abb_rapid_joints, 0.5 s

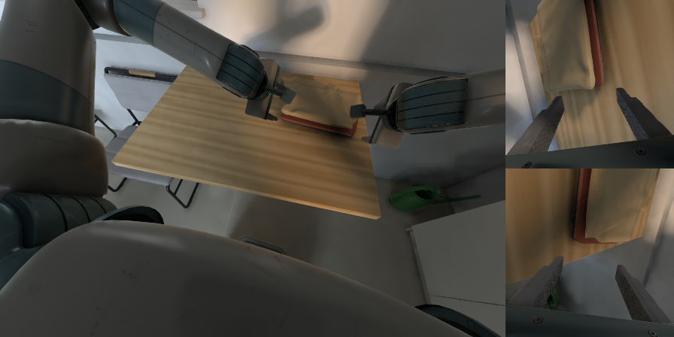R joints 120 38 -122 139 -127 81 21, 584 -211 139, 68 -13 -72, 72 -2 69, 84. L joints 109 35 -109 136 -132 72 15, 588 82 138, 67 -21 -71, -72 3 -69, 84. Torso joints 592. Base. Camera 120 20 501, 49 15 -86, 30 -95 0
T_ROB_R: MoveAbsJ [119.8,38.2,-122.3,139.0,-126.8,81.0,20.7], vmax, fine, tool0;
T_ROB_R: g_MoveTo 83.7;
T_ROB_L: MoveAbsJ [108.9,35.4,-108.9,136.1,-131.5,71.6,15.3], vmax, fine, tool0;
T_ROB_L: g_MoveTo 83.6;
Set_torso [591.8];
Set_base [0.0,0.0,0.0];

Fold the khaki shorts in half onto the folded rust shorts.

T_ROB_R: MoveAbsJ [128.6,47.6,-121.7,135.1,-108.9,76.3,2.0], vmax, fine, tool0;
T_ROB_R: g_MoveTo 119.6;
T_ROB_L: MoveAbsJ [117.9,47.4,-108.7,134.1,-109.4,64.6,-2.2], vmax, fine, tool0;
T_ROB_L: g_MoveTo 119.5;
Set_base [0.0,0.2,0.0];
